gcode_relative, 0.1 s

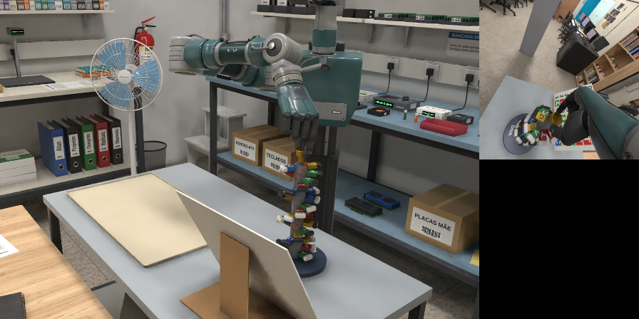R 573 5 1135, 0 0 -100, 85 52 0, 13, tips 15 28 124, 15 67 125, 7 45 63, -10 43 57, -22 42 51. Base. Camera 1581 106 1457, -92 -22 -33, -24 97 2

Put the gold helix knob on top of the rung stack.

G91 G1 X0.0 Y0.0 Z0.0 A0.0 B0.0 C0.0 S19.5
M100 (thumb) -3.8 0.0 0.0
M100 (index) 3.6 -0.4 -0.1
M100 (ring) 0.1 -0.7 1.1
M100 (little) 0.3 -1.0 1.5
